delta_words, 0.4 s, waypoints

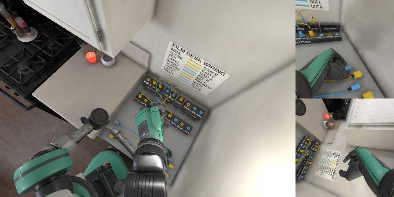R 77 430 107, 62 67 41, -55 0 84, 16, tips 15 25 124, 15 68 125, 7 44 74, -10 40 66, -21 39 59. L 220 1009 -17, 55 75 -36, -55 0 -83, 10, tips 15 -29 125, 15 -64 125, 7 -44 74, -10 -40 66, -21 -39 59. Base. Camera 1028, 8 93 36, 100 -8 0

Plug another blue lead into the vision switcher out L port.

R right 0 cw 1 open 1t500500500i500500500m500499499r500500500l499500500 L right 1 down 8 near 2 tipaway 0 close 1t500498500i500501500m500500500r500500499l500500499 B500501500
